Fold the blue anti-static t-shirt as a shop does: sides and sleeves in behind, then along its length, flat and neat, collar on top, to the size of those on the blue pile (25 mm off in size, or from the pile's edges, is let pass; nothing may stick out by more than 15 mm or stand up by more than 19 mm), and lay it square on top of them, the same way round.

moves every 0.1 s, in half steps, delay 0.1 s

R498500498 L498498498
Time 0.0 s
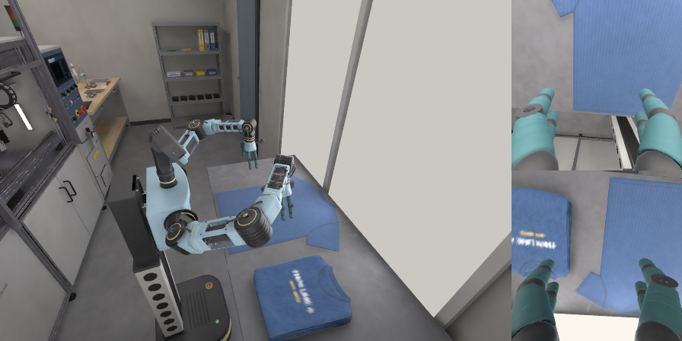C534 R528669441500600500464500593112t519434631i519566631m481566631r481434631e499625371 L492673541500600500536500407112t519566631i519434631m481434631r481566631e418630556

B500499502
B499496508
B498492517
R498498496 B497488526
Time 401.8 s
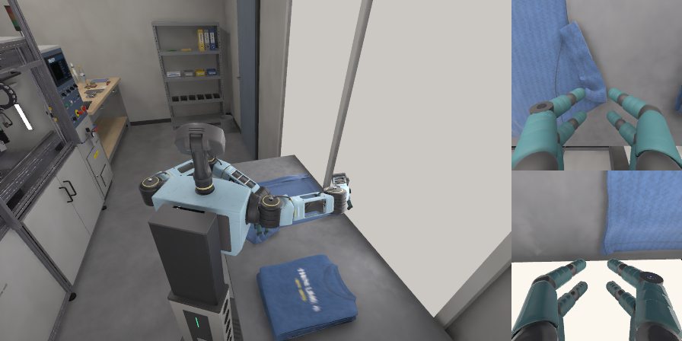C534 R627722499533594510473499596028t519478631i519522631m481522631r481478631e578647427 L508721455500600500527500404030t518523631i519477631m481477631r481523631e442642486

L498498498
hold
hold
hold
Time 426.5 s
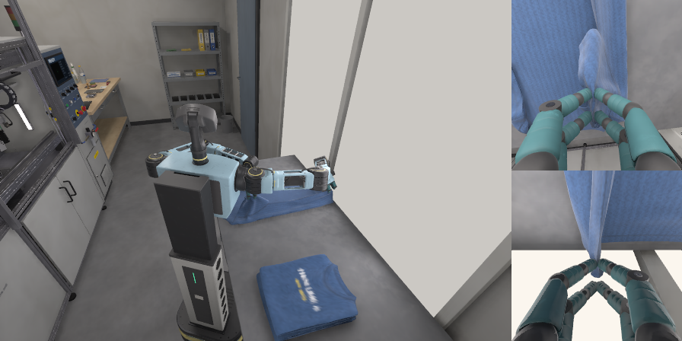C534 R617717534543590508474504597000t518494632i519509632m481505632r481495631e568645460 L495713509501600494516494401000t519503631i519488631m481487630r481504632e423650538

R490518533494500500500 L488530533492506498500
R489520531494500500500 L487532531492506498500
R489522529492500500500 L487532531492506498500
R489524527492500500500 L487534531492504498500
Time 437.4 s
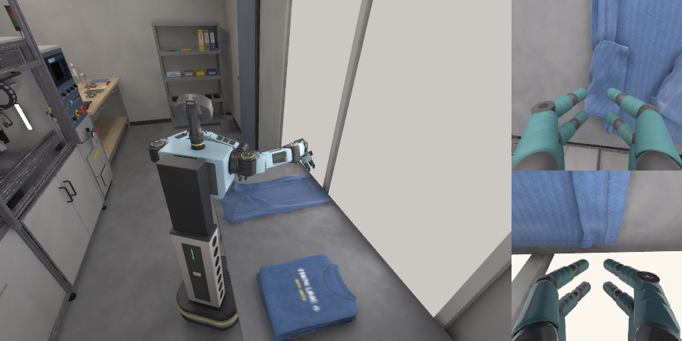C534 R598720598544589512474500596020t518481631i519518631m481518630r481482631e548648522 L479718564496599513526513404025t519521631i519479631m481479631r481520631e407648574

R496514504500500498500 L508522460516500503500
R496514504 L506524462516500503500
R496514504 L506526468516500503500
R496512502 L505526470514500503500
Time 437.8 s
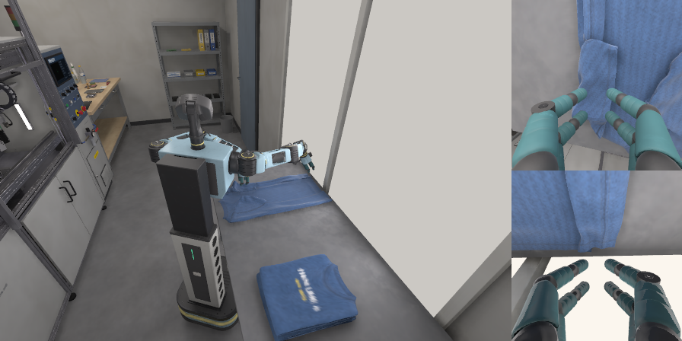C534 R598724600545589512473500596021t518481631i519518631m481519631r481481631e547650524 L481723558494597522526523406025t519521631i519479631m481479631r481521631e414649570

R496510502 L505524476512500503500
R496508502 L503520480510500504500
R496504500 L501514488
hold
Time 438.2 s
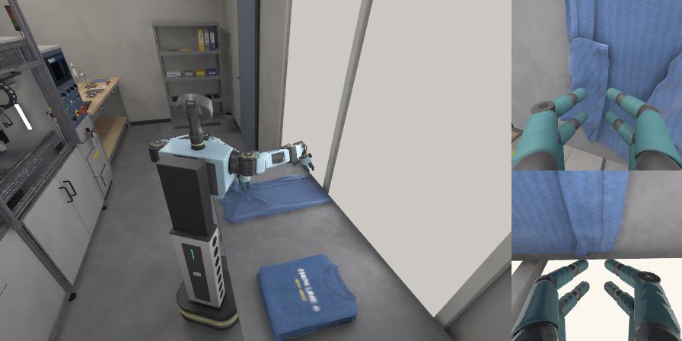C534 R598726600545589512474500596021t518481631i519518631m481519631r481481631e545652526 L482727554492595529525531408025t519521631i519479631m481479631r481521631e419650566

hold
hold
R494502500t500494500i500507500m500506500r500494500 L494500500498500498500t500503500i500497500m500497500r500503500
R492506504 L494500502496502498500
R488510509i500505500m500505500 L492502504494504498500r500503500
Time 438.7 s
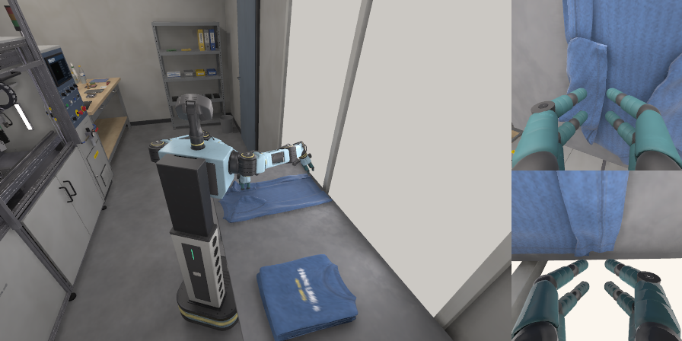C534 R598726600545588512474500596024t518480631i519520631m481520631r481480631e545652526 L482728554492595530525531408027t519521631i519479631m481478631r481521631e420651565

R488512509 L492506504494504498500
R488514507 L492508504492504498500
R490516504 L494512502492506498500
R494516500 L494514502492506498500
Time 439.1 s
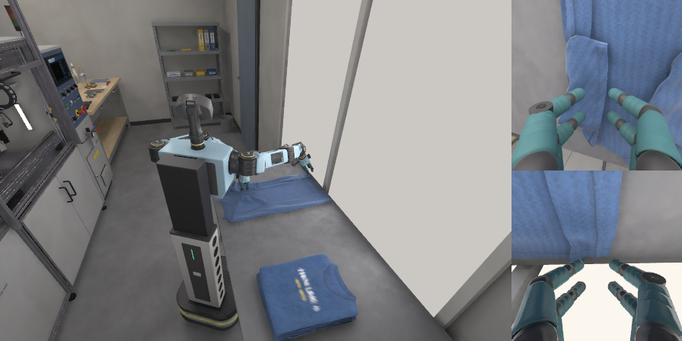C534 R597729602545588512474500596033t518475631i519525631m481525631r481475631e542655529 L481729555493596526523527407031t519524631i519476631m481476631r481524631e418651567

R496518498 L496516502494504498500
R498518496 L496518500
R496518496 L498522498
R496518496 L498524498
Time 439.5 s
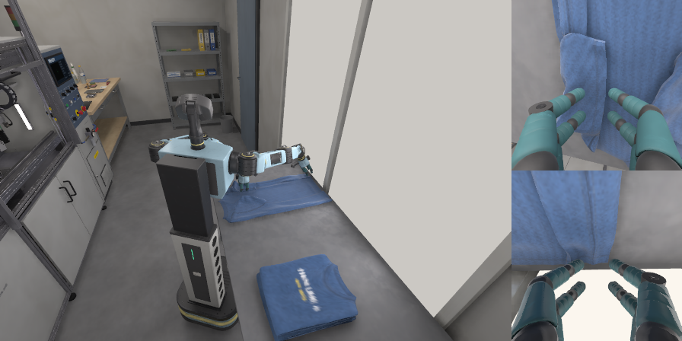C534 R597732603545588512474500596033t518475631i519525631m481525631r481475631e540657531 L481731555495597522521523405031t519524631i519476631m481476631r481524631e416653568

R496514496 L498522498500500498500
hold
hold
Rt500500501
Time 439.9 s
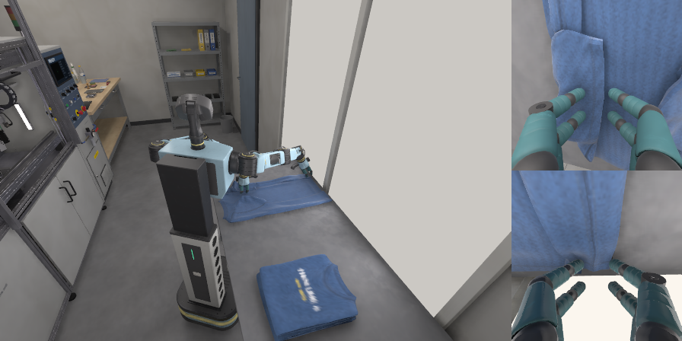C534 R596735603545588512474500596033t518475631i519525631m481525631r481475631e538660532 L481735555495597522521523405031t519524631i519476631m481476631r481524631e416655567

hold
hold
Rt500505500i500495500m500496500r500505500 L498500500t500494500i500505500m500505500r500495500
R496498498t500506500 L498500502
Rt500506500m500496500r500505500 Lt500494500i500505500m500505500r500495500
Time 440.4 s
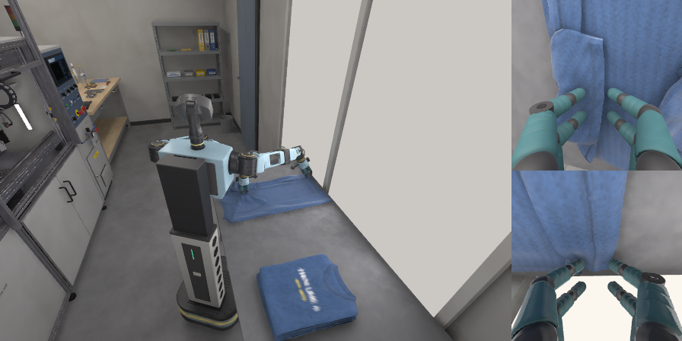C534 R596735603545588512474500596029t518477631i519523631m481523631r481477631e537660532 L481736555495597522521523405026t519521631i519478631m481478631r481522631e416655567

R496498500t500506500i500495500m500496500r500505500 L496498502t500494500i500505500m500505500r500495500
Rt500506500i500495500m500496500r500505500 L496498502t500494500i500505500m500505500r500495500
Rt500506500m500496500r500505500 Lt500494500i500505500m500505500r500495500
Rt501506500i500495500m500496500r500505500 L498500502t500494500i500505500m500505500r500495500
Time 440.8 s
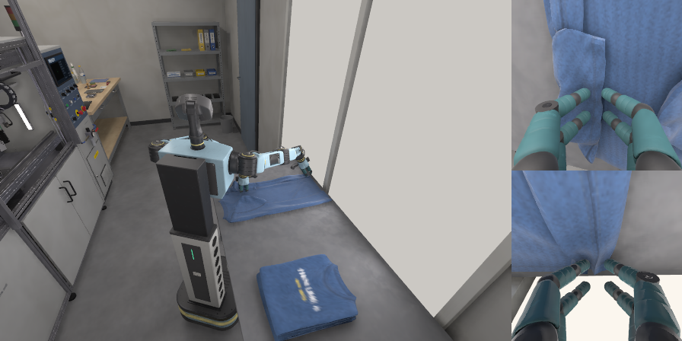C534 R596735603545588512474500596017t518484631i519517631m481518631r481483631e537660533 L481735556495597522521523405013t519513631i519484631m481484631r481516631e416655568

R496498498t501506500i500495500m500496500r500505500 L498500502t500494500i500505500m500505500r500495500
Rt500506500i500495500m500496500r500505500 L498500502t500494500i500505500m500505500r500495500
R496500500t500506500i500495500m500496500r500505500 L496498502t500494500i500505500m500505500r500495500
Rt500506499i500495500m500496500r500505500 Lt500494500i500505500m500506500r500494500
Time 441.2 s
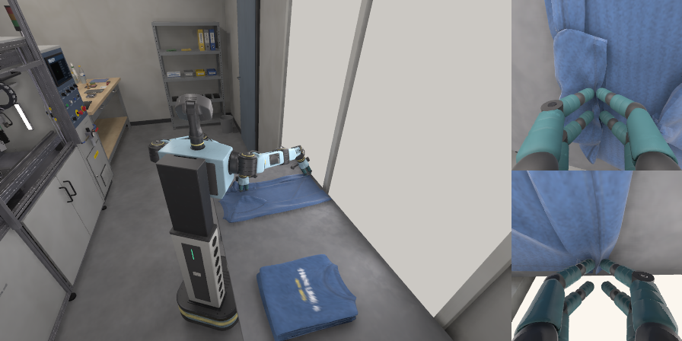C534 R596735603545588512474500596005t518491632i519512631m481514631r481489631e536660533 L481736556495597522521523405000t519506632i519490631m481489632r481512632e416655568

Rt500506499i500495500m500496500r500505500 Li500505500m500506500r500494500
Rt500501500i500494500m500496501r500505500 L498500500t500496499i500506499m500506499r500494499
Ri500493499m500496500r500505500 Li500508499m500507499r500493499
Ri500498499m500495500r500505500 Li500508499m500508499r500492499
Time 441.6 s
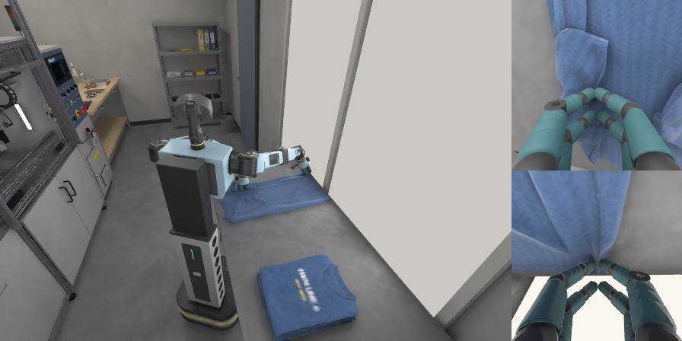C534 R596735604545588512474500596001t518493632i519510632m481510631r481494631e535661534 L480735556495597522521523405000t519504633i519491633m481492632r481509633e416655568

Rm500494500r500505500 Li500509498m500503498r500496498
Lt500486493i500520489m500520489r500480489
Rm500492499 Lt500476485i500534476m500535476r500465476
Rt501507497i500490496m500489495r500511495 Lt500469477i500542464m500543464r500457464
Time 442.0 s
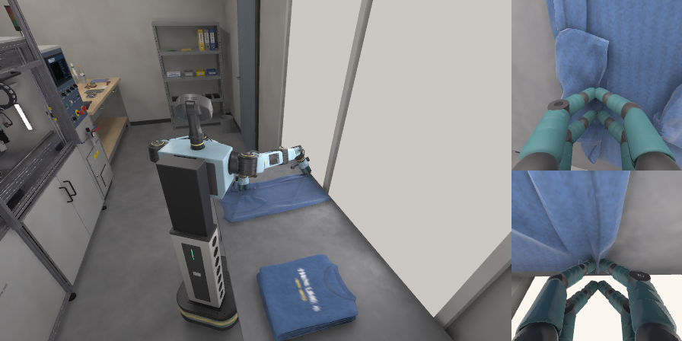C534 R596735604545588512474500596002t518493632i519510632m481508633r481495633e535661534 L481735556495597522521523405000t519503632i519493633m481492633r481508633e416655568

Rt501518491i500474486m500474484r500527483
Rt501527483i500462473m500462470r500539468 Lt499471479
Rt500529480i500459468m500459465r500542463
Rm500460466
R498496496r500541464 L500498498
R498492494 L500492498t500471479
R498488494 L500486498
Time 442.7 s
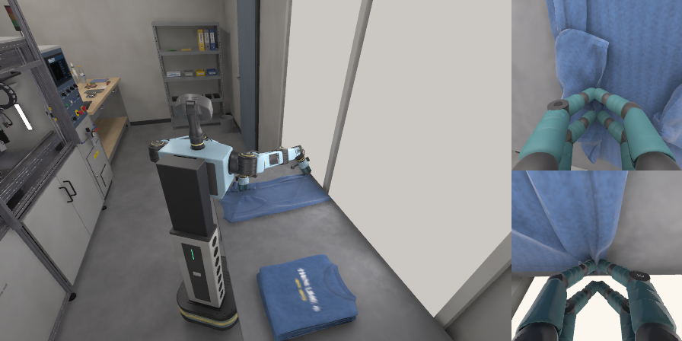C534 R596735604545588512473500596000t518494631i519509631m481506632r481496632e535661534 L481735556495597522521523405000t518502631i519493633m481493632r481508633e416655568

R498482494 L500480496500498500500
R498478494 L502476496
R498476494 L502472496500496500500
R498476494 L502472496
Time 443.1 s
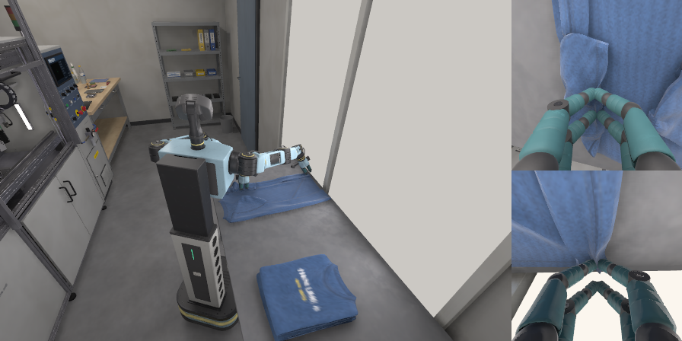C534 R597733603545588512474500596000t518494631i519509631m481506632r481496632e538658532 L481732556495597522522523405000t519502631i519493633m481493632r481508633e416653568

R498474494 L504472498498496500500
R498474492 L504472498496494498500
R498474492 L504470498496494498500
R500476492 L504472498496494498500
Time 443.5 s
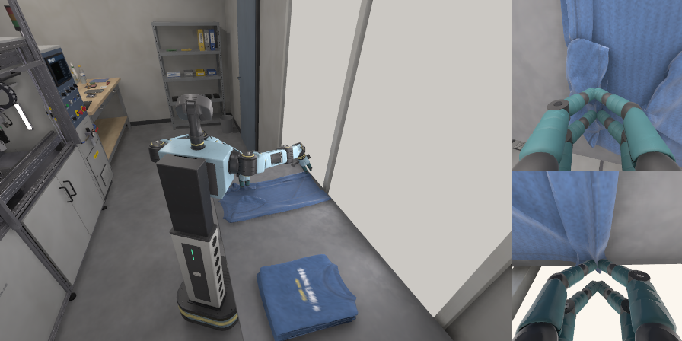C534 R597729603545588512474500596000t518494631i519509631m481506632r481496632e541656530 L482727556495598520525521405000t519502631i519493633m481493632r481508632e416651568

R500478492 L504474498496494498500
R500480494 L504476498496494498500
R500482494 L502480500496494500500
R498486494 L502484500
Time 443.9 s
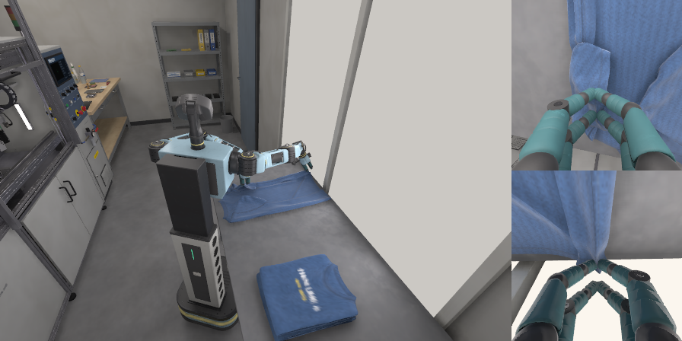C534 R597725602545588512473500596000t518494631i519509631m481506632r481496632e543653528 L483723555495598518528518406000t519502631i519493633m481493632r481508633e415650569

R498490494
hold
hold
L498498498
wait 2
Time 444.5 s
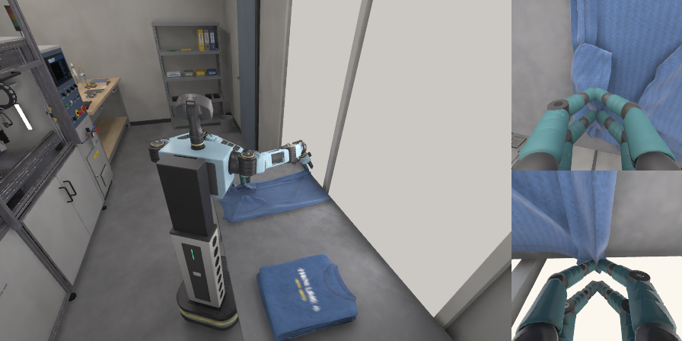C534 R597724602545588512474500596000t518494631i519509631m481506632r481496632e544652527 L484721556494598517529518406000t519502631i519493633m481493632r481508633e416649569

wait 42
R496496496 L500492502500498498500
R496494496 L502486504498496498500
R498490496 L504478508498494498500
R498488496 L506474510498492498500
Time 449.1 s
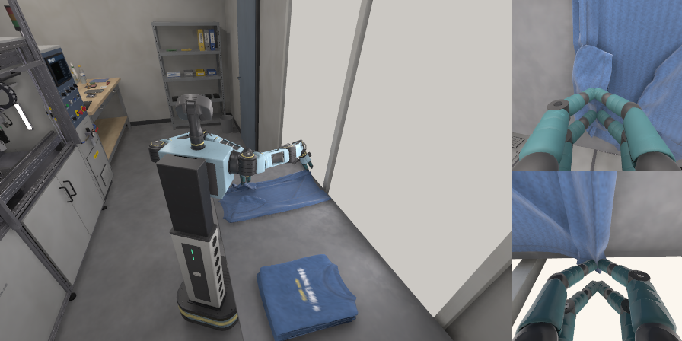C534 R597724602545588512474500596000t518494631i519509631m481506632r481496632e544652527 L484720556495599516531517406000t519502631i519493633m481493632r481508632e416649569

R498488496 L508472510498492498500
R498488496 L508470510498490500500
R498488496 L510468507498490500500
R498488496e498492502 L510466507498490498500
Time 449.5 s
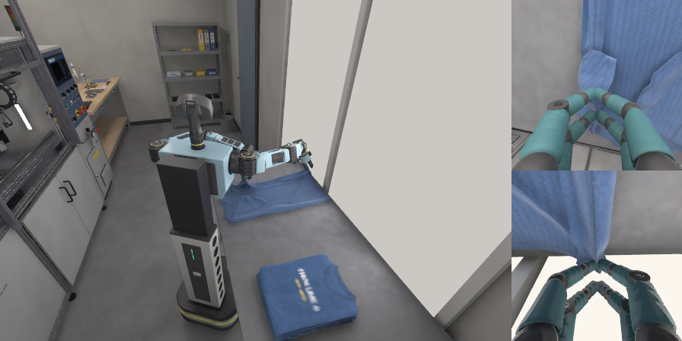C534 R598722602545588512474500596000t518494631i519509631m481506632r481496632e545651526 L486715558494599514536515408000t519502631i519493633m481493632r481508632e416647569

R498488494e500490502 L512464505496490498500
R498486496 L512464503496490498500
R498486496 L512464503498490498500
R498488496 L510464502498490498500
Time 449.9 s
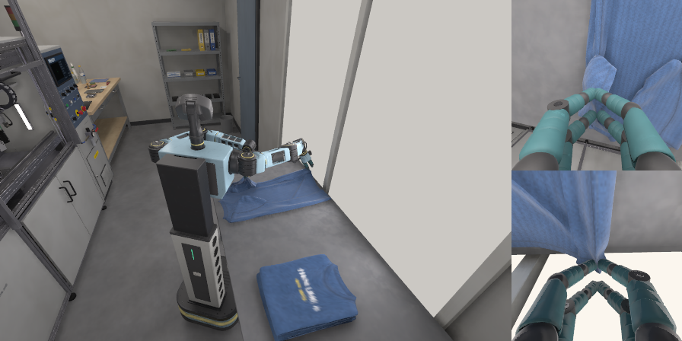C534 R598721601545588512474500596000t518494631i519509631m481506632r481496632e546650526 L489709559494599512542513410000t519502631i519493633m481493632r481508633e417645568

R498488496 L508466504498490498500
R498488496 L508470502498492498500
R496490496 L508474500498492498500
R496492496 L506478498498494498500
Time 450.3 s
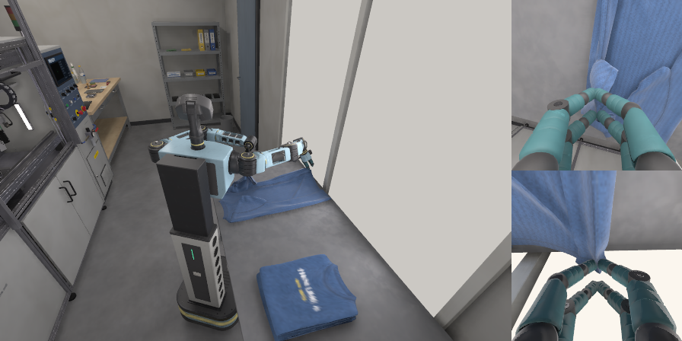C534 R598719601545588512474500596000t518494631i519509631m481506632r481496632e546649525 L491704560495599510547511412000t519502631i519493633m481493632r481508633e418643567

R498494496
L500492500500498500500
hold
hold
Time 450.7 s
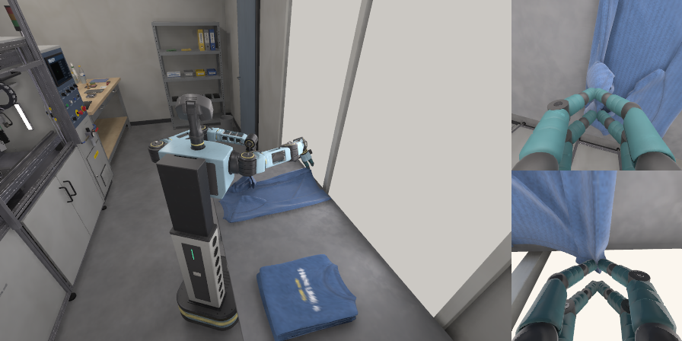C534 R598718601545588512474500596000t518494631i519509631m481506632r481496632e546648525 L492701560495599509549511413000t519502631i519493633m481493632r481508633e419642567

hold
hold
hold
hold
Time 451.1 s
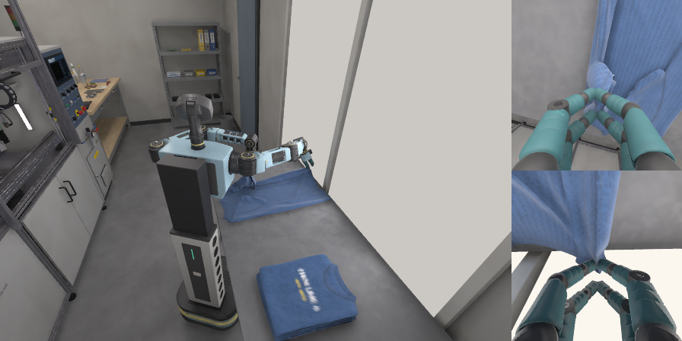C534 R598718601545588512474500596000t518494631i519509631m481506632r481496632e546648525 L492701560495599509549511413000t519502631i519493633m481493632r481508633e419642567

hold
hold
hold
hold
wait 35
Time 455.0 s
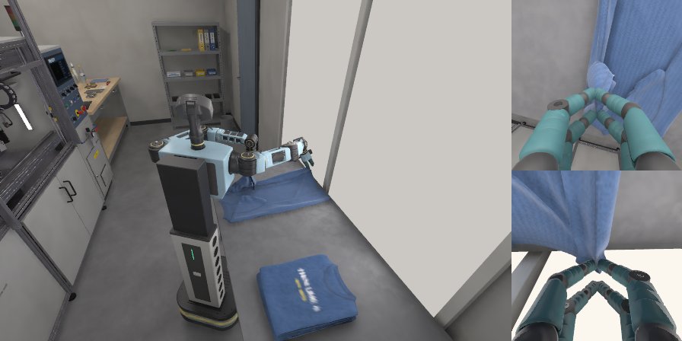C534 R598718601545588512474500596000t518494631i519509631m481506632r481496632e546648525 L492701560495599509549511413000t519502631i519493633m481493632r481508633e419642567

hold
R496496496
R498492494 L498494498
R500486490502500498500 L500488498500498500500
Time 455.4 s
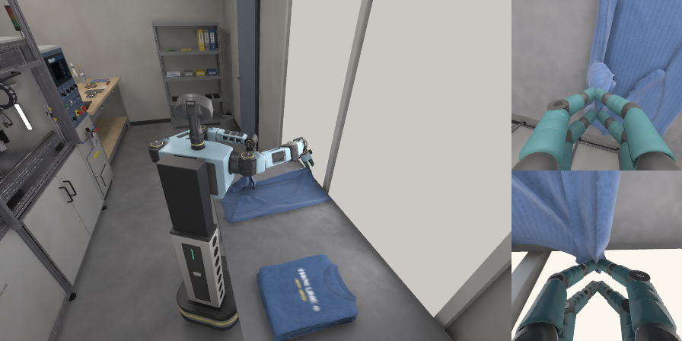C534 R598718601545588512474500596000t518494631i519509631m481506632r481496632e546648525 L492701560495599509549511413000t519502631i519493633m481493632r481508633e419642567

R501482486 L504482498
R501478484 L506480496
R503478482500500498500 L506478494500498500500
R503478482 L506476492500496500500
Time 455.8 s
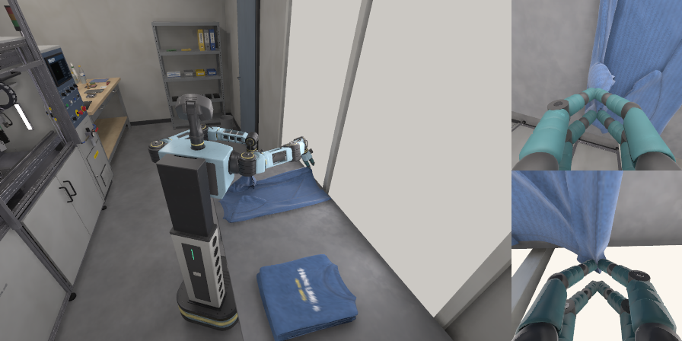C534 R599716599546588513474500596000t518494631i519509631m481506632r481496632e548647522 L493698560494599509550511414000t519502631i519493633m481493632r481508633e420641566

R505480478500500498500 L504476492
R505482476 L504478492500496498500
R507486474500500498500 L504478490500496498500
R505488474 L505480486500496500500
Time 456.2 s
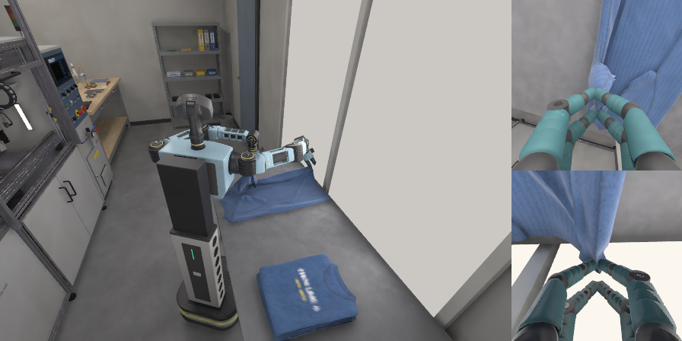C534 R600713595547587513473500596000t518494631i519509631m481506632r481496632e551645518 L494695559495599509552510415000t519502631i519493633m481493632r481508633e421639565

R505488474502500498500 L503482484500496500500
R505490474 L503484484500496500500
R503492476 L501486486500496500500
R503494480500500498500 L500490490500496500500
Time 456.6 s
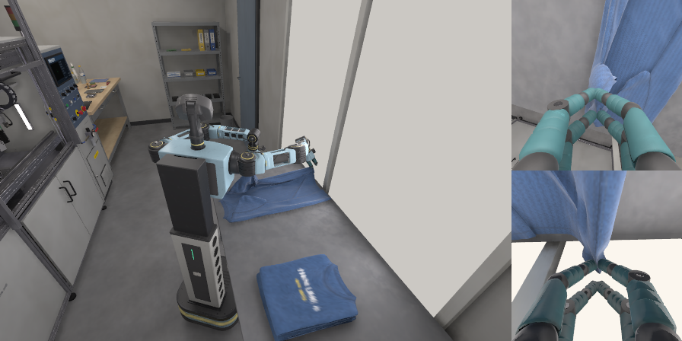C534 R601711591548587514473499596000t518494631i519509631m481506632r481496632e554644513 L495692556494599509554510416000t519502631i519493633m481493632r481508633e422638564

R501496486 L498494494
L498496496
hold
hold
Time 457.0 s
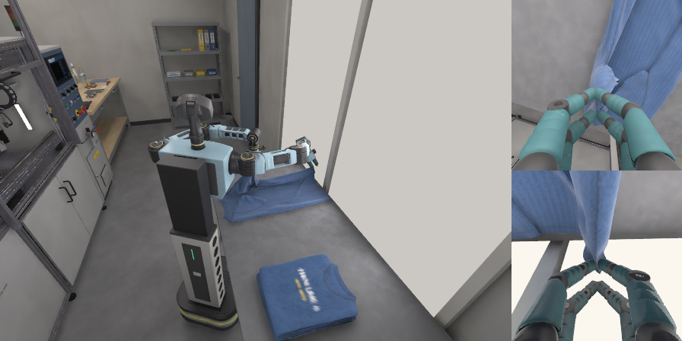C534 R602711589548586514473500596000t518494631i519509631m481506632r481496632e555643510 L496691555494599508555510417000t519502631i519493633m481493632r481508633e423637563

hold
hold
hold
hold
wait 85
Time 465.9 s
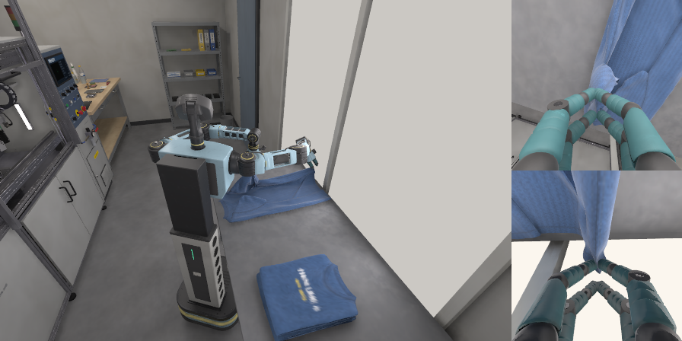C534 R602711589548586514473500596000t518494631i519509631m481506632r481496632e555643510 L496691555494599508555510417000t519502631i519493633m481493632r481508632e423637563

hold
hold
hold
hold
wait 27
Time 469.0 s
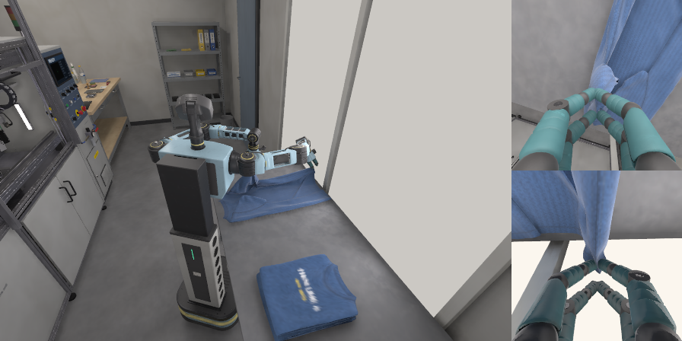C534 R602711589548586514473500596000t518494631i519509631m481506632r481496632e555643510 L496691555494599508555510417000t519502631i519493633m481493632r481507632e423637563

hold
hold
hold
hold
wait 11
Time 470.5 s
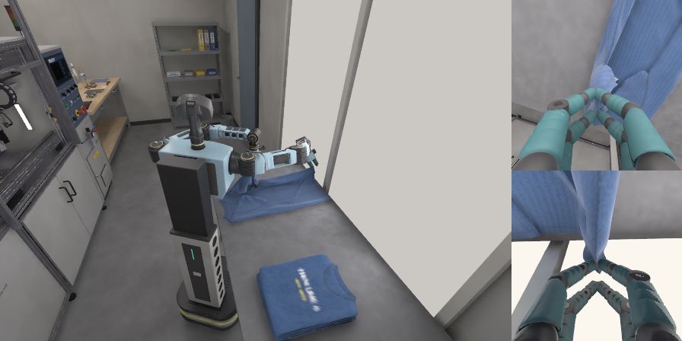C534 R602711589548587514473500596000t518494631i519509631m481506632r481496632e555643510 L496691555494599508555510417000t519502631i519493633m481493632r481507632e423637563

hold
hold
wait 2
R496496500 L496498500
R490496508 L492498504 B499499498
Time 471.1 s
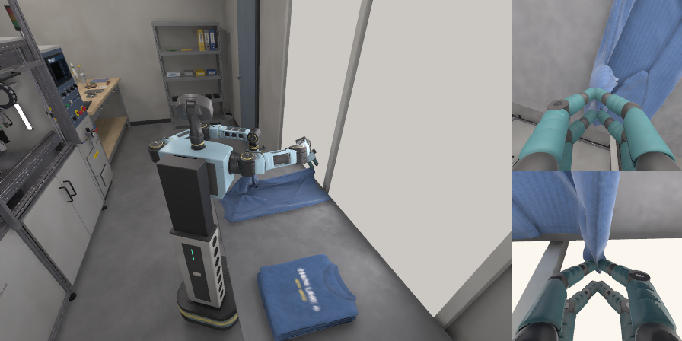C534 R602711589548586514473500596000t518494631i519509631m481506632r481496632e555643510 L496691555494599508555510417000t519502631i519493633m481493632r481507632e423637563

R481496523500498500500 L485500513502496500500 B497497494
R472498537500496500500 L477500521502494500500e479508517 B495495490
R463498552500492500500 L469498530500494500500 B493493486
R453498566500492500500 L464498538500492500500 B491492483
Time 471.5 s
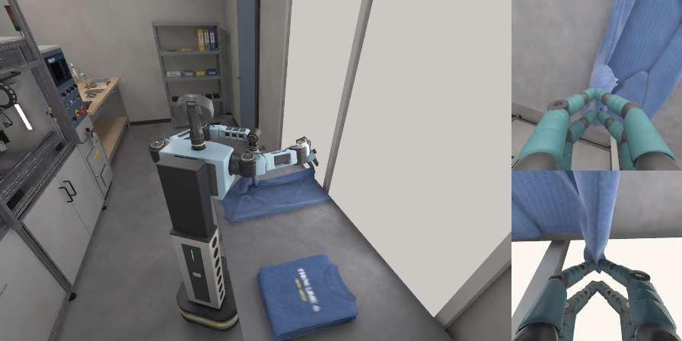C534 R602711589548587513474500597000t518494631i519509631m481506632r481496632e555644510 L496691555494599509555511417000t519502631i519493633m481493632r481507632e423637563

R446498577500490500500 L458498546500490500500 B490491481
R440496585502490500500 L452500550500490500500 B490490480
R438496587502490498500e448510581 L451500553500490500500 B490490479
R440498587502490498500e440508583 L452500550500490500500 B490491479
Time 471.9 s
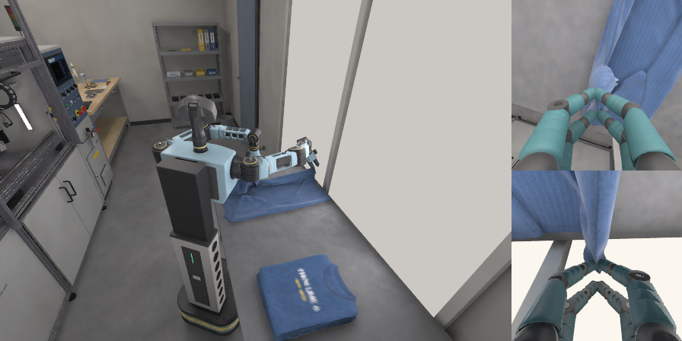C534 R603711588548587513474500597000t518494631i519509631m481506632r481496632e553645509 L497691554495599509555510417000t519502631i519493633m481493632r481507632e424638564

R442496583500490498500e434516579 L454498548500490500500 B490491481
R446496575500490500500e430518576 L458498544500492500500 B492492483
R455498562500492500500e431524565 L466498536500492502500 B493493486
R464498548502494500500e441520559 L473498529 B495495489
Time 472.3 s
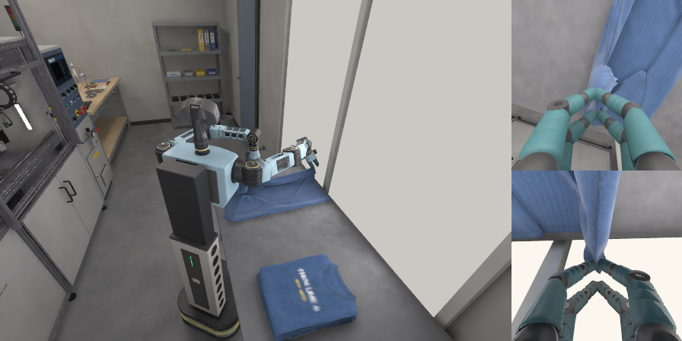C534 R603711588548587513474500597000t518494631i519509631m481506632r481496632e548647511 L496691554495599509555510417000t519502631i519493633m481493632r481507632e424638566

R476498531502496498500e454518542 L481500519500496500500 B497497493
R485496515e471510527
hold
L496498500
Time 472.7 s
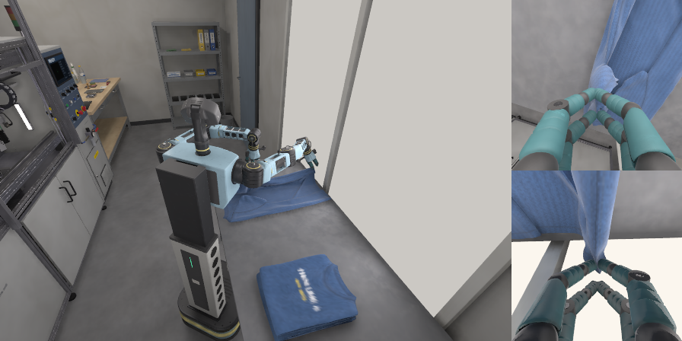C534 R602711589548587513474500596000t518494631i519509631m481506632r481496632e541649514 L496691555495599509555510417000t519502631i519493633m481493632r481507632e424638566

hold
hold
hold
hold
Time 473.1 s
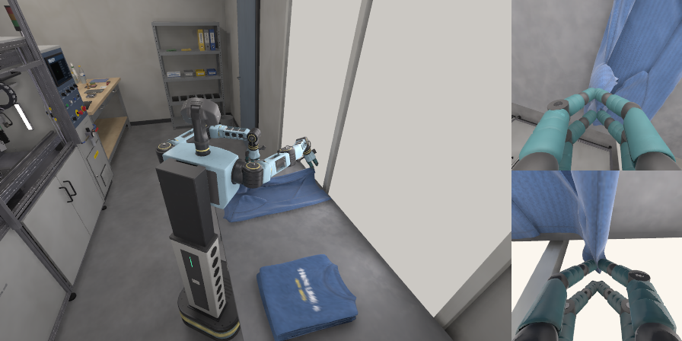C534 R602711590548586514474500596000t518494631i519509631m481506632r481496632e541649514 L496691555495599509555510417000t519502631i519493633m481493632r481507632e424638566

hold
hold
R498500490 L499504488500500498500
R499502484502500500500 L503508478
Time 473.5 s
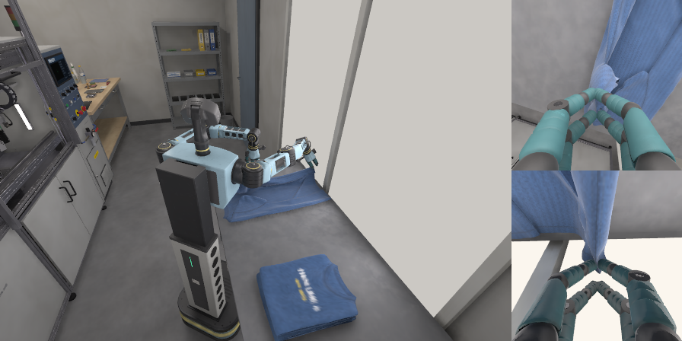C534 R602711590548586514474500596000t518494631i519509631m481506632r481496632e541649514 L496691555495599509555510417000t519502631i519493633m481493632r481507632e423638566

R501504478502500502500 L505514470502500496500
R501506474 L506518464504500496500
R501508472504500502500 L506522462504498494500
R501510470504500502500 L508524458502498494500
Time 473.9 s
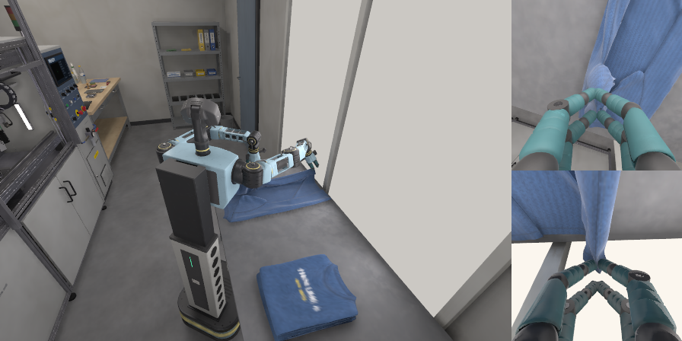C534 R603712587548587514474499596000t518494631i519509631m481506632r481496632e546648510 L497693550497599510555510417000t519502631i519493633m481493632r481507632e425639565

R503510470504500504500 L508528458502498494500
R503512470 L508530456502500492500
R503514470504500504500 L508534454502500492500
R503516470504498504500 L508536454502500492500
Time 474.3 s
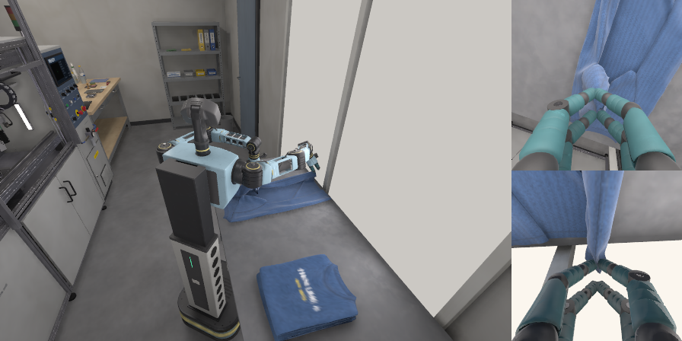C534 R604715582547587516474496596000t518494631i519509631m481506632r481496632e552647503 L499699543501599512556509418000t519502631i519493633m481493632r481507632e427641564

R505518470504498504500 L508538454504500492500
R507520470504500504500 L508542454504500492500
R505522472506500504500 L506544456504498492500
R503524474506500504500 L506546456502498492500
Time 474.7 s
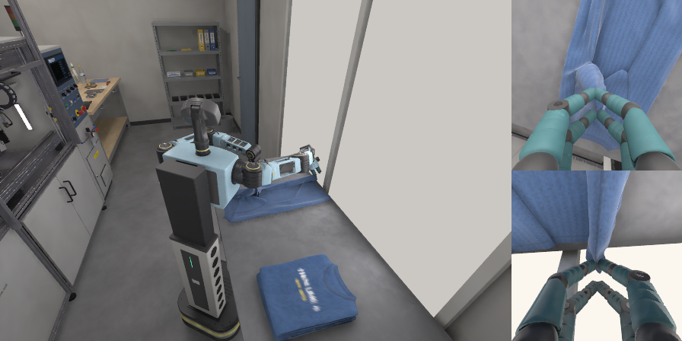C534 R605718577545587519473493596000t518494631i519509631m481506632r481496632e556648497 L501706535505599514557508418000t519502631i519493633m481493632r481507632e430644562

R503524474506500504500 L506548460502498492500
R505524476504500504500 L506548462502500492500
R503524478504500504500 L504548466504500494500
R503524480504500504500 L502546468504498494500
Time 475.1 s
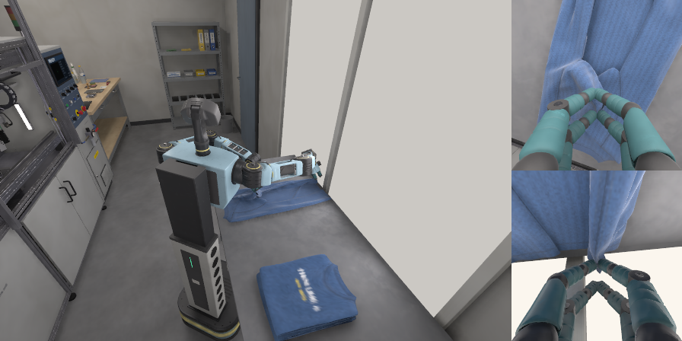C534 R606723573543588522473489596000t518494631i519509631m481506632r481496632e558649492 L503714528509598515558507419000t519502631i519493633m481493632r481507632e433648559

R501524482 L503546472
R501524484504500502500 L503544474502496496500
R499522488504500502500 L501542478
R500522490 L501538480502498496500
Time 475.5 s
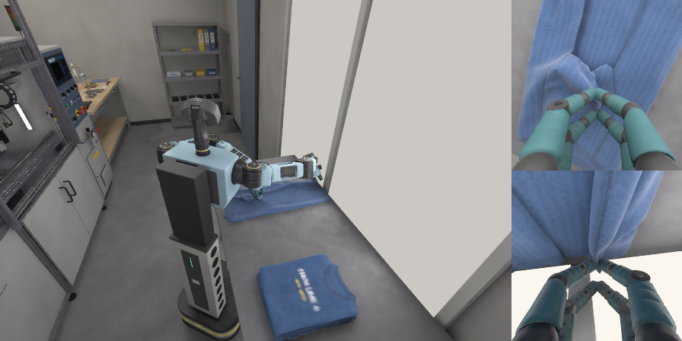C534 R607728570541588524474486595000t518494631i519509631m481506632r481496632e559651490 L504723523511598517559507420000t519502631i519493633m481493632r481507632e436652556

R500518490502500502500 L499534482
R500516492 L499530486502498498500
L500520492500498498500
R498504496
